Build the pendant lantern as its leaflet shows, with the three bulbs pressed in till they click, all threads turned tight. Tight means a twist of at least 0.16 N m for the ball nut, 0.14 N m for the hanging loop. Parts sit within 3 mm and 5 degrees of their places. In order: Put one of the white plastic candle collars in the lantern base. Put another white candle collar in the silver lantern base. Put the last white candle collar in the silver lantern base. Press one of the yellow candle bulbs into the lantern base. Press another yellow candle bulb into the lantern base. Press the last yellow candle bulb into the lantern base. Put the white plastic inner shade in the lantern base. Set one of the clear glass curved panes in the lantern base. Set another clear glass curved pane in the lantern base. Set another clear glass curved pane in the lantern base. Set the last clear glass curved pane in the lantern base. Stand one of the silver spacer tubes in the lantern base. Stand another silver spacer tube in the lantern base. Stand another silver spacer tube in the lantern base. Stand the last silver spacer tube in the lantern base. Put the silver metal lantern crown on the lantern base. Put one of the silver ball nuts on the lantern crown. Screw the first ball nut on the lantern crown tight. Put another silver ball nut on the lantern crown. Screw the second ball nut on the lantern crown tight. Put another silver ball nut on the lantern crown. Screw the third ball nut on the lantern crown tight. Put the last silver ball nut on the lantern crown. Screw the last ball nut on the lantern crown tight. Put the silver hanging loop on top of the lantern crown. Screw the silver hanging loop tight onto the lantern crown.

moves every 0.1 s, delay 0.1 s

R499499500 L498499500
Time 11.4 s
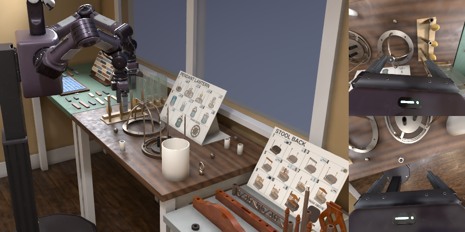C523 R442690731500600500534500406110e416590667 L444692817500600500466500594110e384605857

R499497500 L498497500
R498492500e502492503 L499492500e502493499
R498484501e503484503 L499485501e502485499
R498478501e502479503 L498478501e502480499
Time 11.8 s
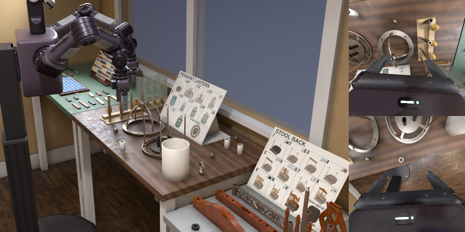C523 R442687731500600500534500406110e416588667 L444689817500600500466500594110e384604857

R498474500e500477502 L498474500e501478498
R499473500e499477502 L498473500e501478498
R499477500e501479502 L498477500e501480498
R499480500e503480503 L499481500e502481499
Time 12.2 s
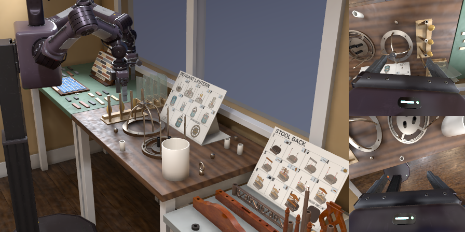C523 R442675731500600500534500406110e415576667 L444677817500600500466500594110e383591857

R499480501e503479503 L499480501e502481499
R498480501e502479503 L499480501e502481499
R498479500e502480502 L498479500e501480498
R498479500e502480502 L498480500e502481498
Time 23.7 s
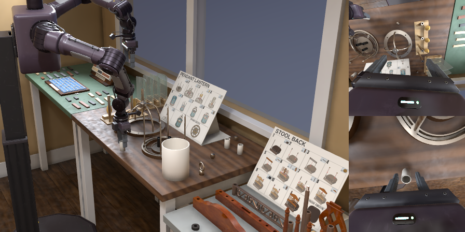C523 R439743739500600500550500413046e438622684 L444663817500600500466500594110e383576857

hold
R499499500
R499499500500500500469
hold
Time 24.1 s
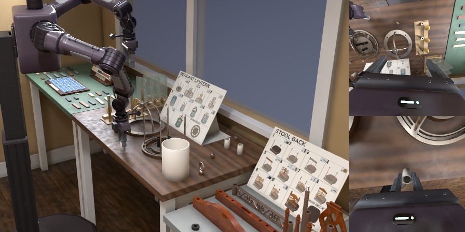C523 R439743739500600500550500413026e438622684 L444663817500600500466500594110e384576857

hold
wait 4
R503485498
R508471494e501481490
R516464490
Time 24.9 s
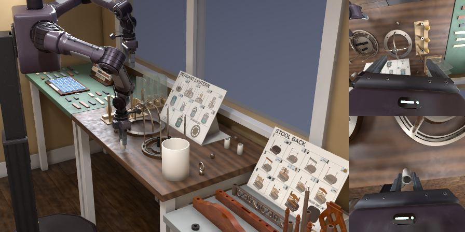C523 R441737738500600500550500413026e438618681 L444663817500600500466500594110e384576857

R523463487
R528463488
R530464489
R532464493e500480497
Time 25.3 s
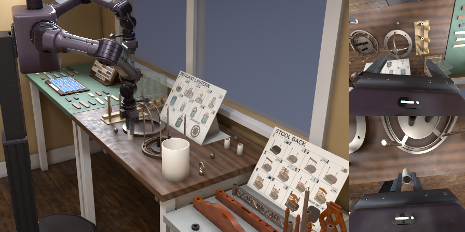C523 R453720732500600500550500413026e436609673 L444663817500600500466500594110e383576857

R533466499
R535472505
R535481511
R534498518
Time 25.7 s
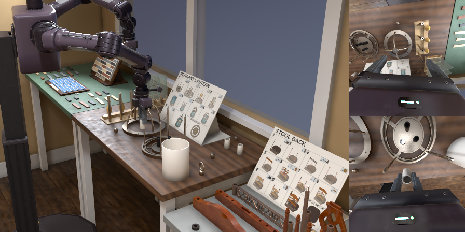C523 R467709733500600500550500413026e437603675 L444663817500600500466500594110e384576857

R531517521
R525529522500499499500e511516542
R519533520
R512528515
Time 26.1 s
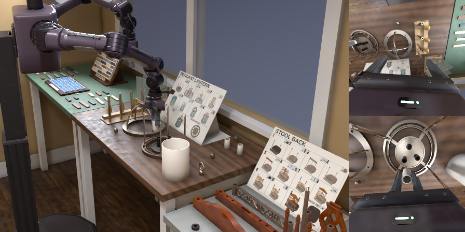C523 R482720743499600500550500414026e442609693 L444663817500600500466500594110e384576857

R506521509
R502510504
R499503501
hold
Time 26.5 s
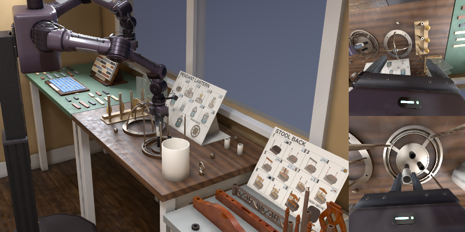C523 R484725745500600500550500414026e443613698 L444663817500600500466500594110e383576857

hold
hold
R498506499
R498512499500501500500
R498516499
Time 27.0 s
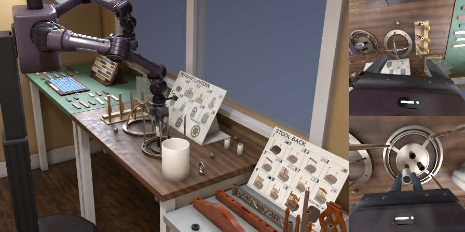C523 R484728745500600500550500414026e442615699 L444663817500600500466500594110e383576857

R498517500500500500500
R498520500
R499522500
R498518500
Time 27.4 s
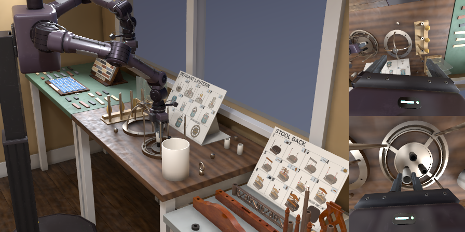C523 R484735745500600500550500413026e442620702 L444663817500600500466500594110e383576857

R498511499
R498504499
hold
hold
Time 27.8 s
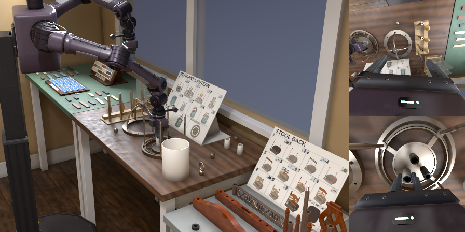C523 R484741745500600500550500413026e441624704 L444663817500600500466500594110e383576857

R499500499500500500512
hold
hold
hold
hold
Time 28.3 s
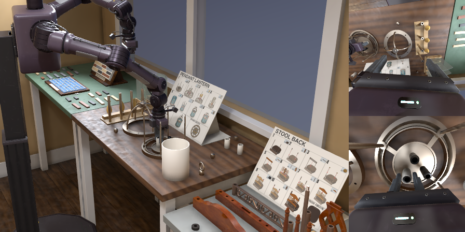C523 R484741745500600500550500413038e441624705 L444663817500600500466500594110e383576857

hold
R498496500
R498484500e503490499
R499471500500500500508e504480494
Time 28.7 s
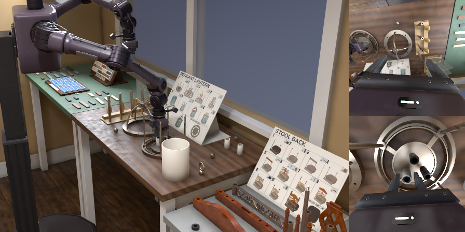C523 R483740745500600500550500413038e441622703 L444663817500600500466500594110e383576857

R499460500
R498454500
R498452500
R498452500
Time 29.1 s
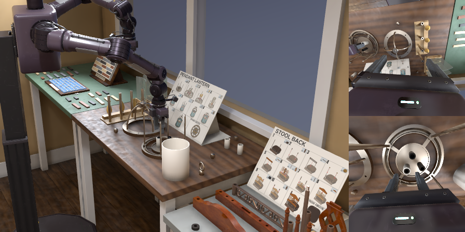C523 R484725745500600500550500413046e443613698 L444663817500600500466500594110e383576857

R498451500e501473493
R498453500
R499460500
R498470500
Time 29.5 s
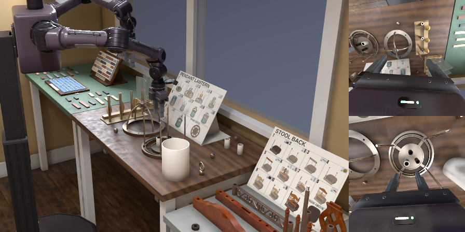C523 R484704745500600500550500413046e442601692 L444663817500600500466500594110e383576857

R498483500
hold
hold
hold
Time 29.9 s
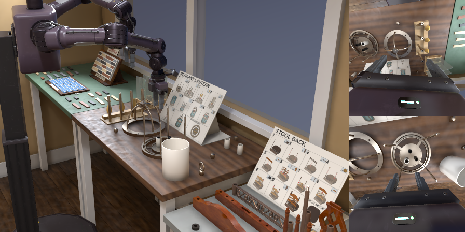C523 R483695745500600500550500413046e442598690 L444663817500600500466500594110e383576857

hold
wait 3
R498499500
hold
hold
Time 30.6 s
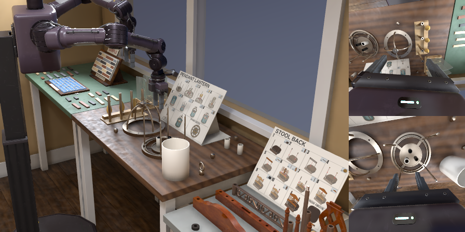C523 R483696745500600500550500413046e442598690 L444663817500600500466500594110e383576857

hold
B503496502
B509489504
B515481507
B521474510
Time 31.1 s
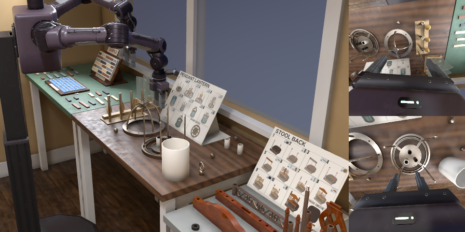C523 R486695745500600500551500414046e444598689 L446662817500600500465500594110e385576856

B526468513
B531462515
B535457516
B538454518
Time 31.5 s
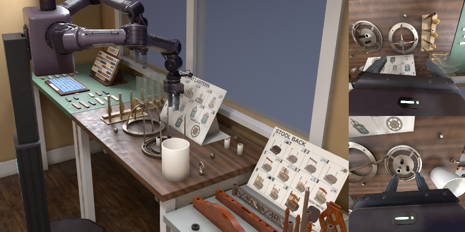C523 R504696741500600500554500416046e462598685 L461663811500600500461500592110e397576849

B540452519
B542449520
B543448520
B542449520
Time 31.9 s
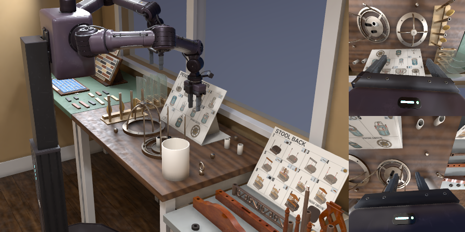C523 R529695737500600500559500419046e490598678 L482663804500600500456500590110e415576838

B540451520
R497499500 B538454518
B535458517
B531463515
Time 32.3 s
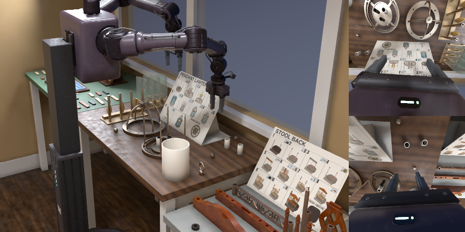C523 R557696734500600500564500424046e525598673 L506663798500600500450500587110e439576828

B526468513
B521474510
B515481507
B509489504
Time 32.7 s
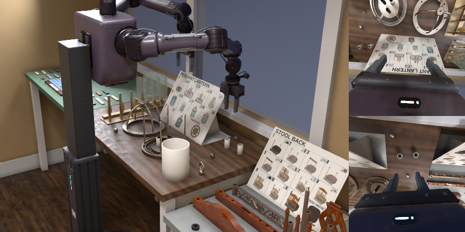C523 R571696734499600500567500426046e541598671 L518663796500600500447500585110e449576823

hold
hold
hold
hold
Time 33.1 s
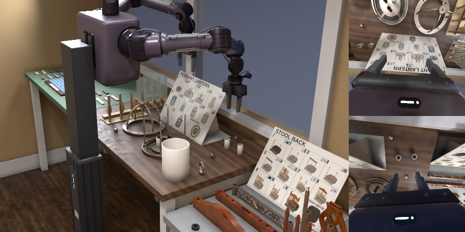C523 R571695734500600500567500426046e542597671 L517663796500600500447500585110e450576823

hold
hold
hold
hold
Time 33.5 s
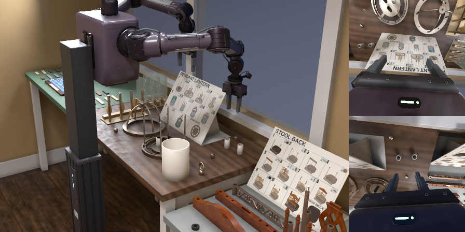C523 R572696734500600500567500426046e542598672 L518663796500600500447500585110e450576823

hold
hold
R496515505
R495532511500501500500
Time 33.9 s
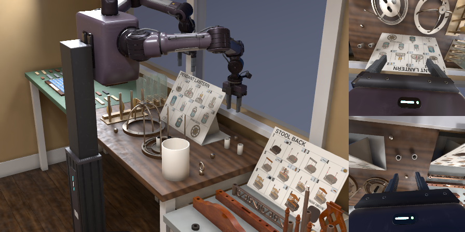C523 R571698735500600500567500426046e542599673 L518663796500600500447500585110e450576823

R494543514500502500500
R493548516
R492550516500501499500e494530531
R492548514500502499500e491529531
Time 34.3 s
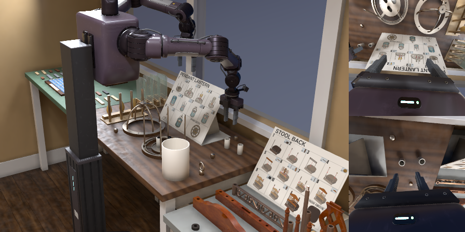C523 R569720742500600499565500424046e541611684 L518663796500600500447500585110e450576823

R493538510
R495526506
R498513502
hold
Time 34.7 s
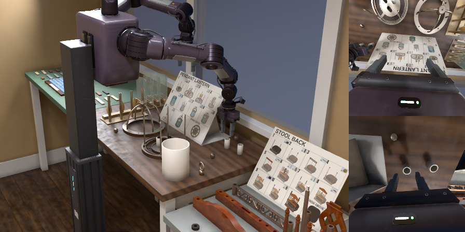C523 R567732745500600499564500424046e538620691 L518663796500600500447500585110e450576823

R499499499
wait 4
R499499499
hold
R499499498
